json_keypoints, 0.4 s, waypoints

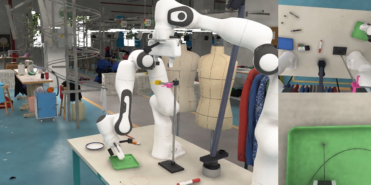R 334 -422 25, -40 12 -91, 29 96 0, 0. L 335 -30 630, 0 0 -100, 0 -100 0, 80. Camera 1174 1020 754, -55 -81 -19, -83 56 1
{"right": {"points": [382.1, -437.0, 133.5, 331.0, -431.8, 24.6, 336.7, -412.6, 24.7]}, "left": {"points": [334.6, -29.7, 749.9, 334.6, -79.7, 629.9, 334.6, 20.3, 629.9]}}

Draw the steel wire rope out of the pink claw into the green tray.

{"right": {"points": [382.2, -437.1, 133.5, 328.7, -439.4, 24.6, 339.1, -404.9, 24.7]}}
